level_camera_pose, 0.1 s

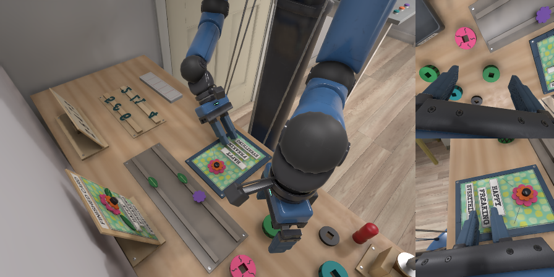R 76 522 474, 48 68 -55, -76 0 -65, 25. L 132 437 188, 0 100 -1, -6 0 100, 94. Camera 556, 2 74 67, 100 -3 0
R519631368548568445424500435025 L533609297500600499494500600094

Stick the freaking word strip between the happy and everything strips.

R522629365548568445424500435000
